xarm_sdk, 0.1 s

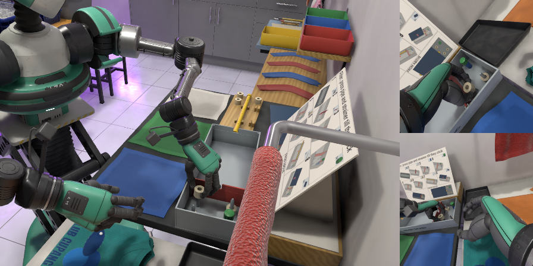R 567 -97 181, -11 78 -62, 99 14 0, 50, tips 15 14 125, 24 79 126, 6 79 125, -10 40 66, -21 39 60. L 591 113 72, -4 -2 -100, -100 -9 4, 23, tips 14 -27 124, 24 -64 126, 6 -66 126, -11 -43 56, -22 -42 51. Base. Camera 969 -353 664, -53 63 -57, 75 66 4
right.set_servo_cartesian([567.3, -96.7, 181.2, -179.6, -51.9, 97.8])
right.set_gripper_position(447)
right.move_thumb(15.1, 13.7, 124.7)
right.move_index(23.9, 79.2, 125.6)
right.move_middle(6.3, 79.1, 125.4)
right.move_ring(-9.8, 40.3, 65.8)
right.move_little(-21.4, 38.8, 59.9)
left.set_servo_cartesian([590.8, 112.7, 71.7, 177.8, -0.9, -84.8])
left.set_gripper_position(208)
left.move_thumb(14.4, -26.6, 124.0)
left.move_index(23.6, -64.3, 125.6)
left.move_middle(5.9, -65.9, 125.6)
left.move_ring(-10.5, -43.1, 56.2)
left.move_little(-22.0, -42.1, 50.8)
base.move(0.0, 0.0, 0.0)

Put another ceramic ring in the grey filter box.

right.move_thumb(14.8, 13.5, 124.4)
right.move_index(23.1, 79.2, 126.0)
right.move_middle(6.5, 79.0, 125.5)
right.move_ring(-9.8, 40.4, 65.8)
right.move_little(-21.2, 38.8, 60.0)
left.set_servo_cartesian([591.1, 112.7, 79.4, 177.8, -0.9, -84.8])
left.set_gripper_position(243)
left.move_thumb(14.4, -25.4, 124.1)
left.move_index(23.7, -66.1, 125.7)
left.move_middle(5.8, -67.1, 125.7)
left.move_ring(-10.3, -42.9, 56.0)
left.move_little(-21.7, -42.1, 50.7)
